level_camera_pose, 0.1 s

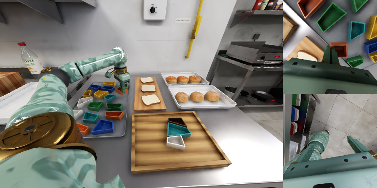R 398 215 -186, 0 100 0, 63 0 -77, 110. L -114 333 533, 0 100 0, -61 0 79, 3. Base. Head 50 34. Camera 1302, 0 56 83, 100 0 0
R599554204500600500563500423110 L471583383500600500439500579003 B500500500 E500500

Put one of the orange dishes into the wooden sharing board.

L472583383500600501470499595000
